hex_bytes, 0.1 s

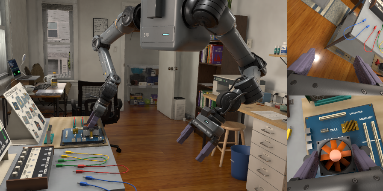R -274 428 1406, -47 87 -12, -25 0 97, 79. L 172 346 881, -59 80 -10, -51 -28 81, 94. Camera 517, 1 18 98, 100 -3 0

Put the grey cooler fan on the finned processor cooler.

8008008008077FF7F444C800800800800800800000
